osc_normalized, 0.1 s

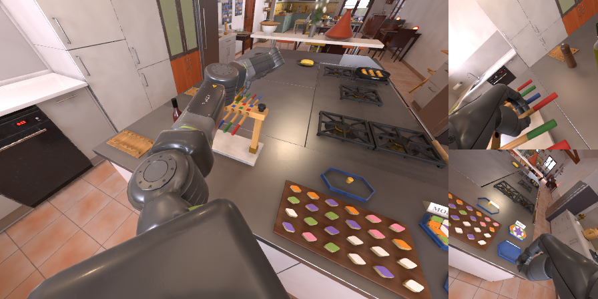R 479 -330 348, 0 0 -100, 87 50 0, 0, tips 14 41 124, 24 48 125, 6 51 125, -10 41 63, -22 40 57. L 435 707 261, -11 16 -98, 57 -80 -19, 7, tips 15 -36 124, 23 -58 125, 6 -58 125, -10 -43 55, -22 -42 51. Base. Head 63 45. Camera 29 73 604, 32 63 -71, 89 -45 0

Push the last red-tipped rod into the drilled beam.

[0.000, 0.000, 0.000, 0.000, 0.000, 0.000, 1.00, 0.000, 0.000, 0.000, 0.000, 0.000, 0.000, 0.000, 0.000, 0.000, 0.000, 0.000, 0.000, 0.000, 0.000, 0.000, -0.004, -0.004, -0.003, -0.001, 0.001, 0.014, 1.00, 0.000, 0.000, 0.000, 0.000, 0.000, 0.000, 0.000, 0.000, 0.000, 0.000, 0.000, 0.000, 0.000, 0.000, 0.000, 0.000, 0.000, 0.000, 0.000, 0.000]
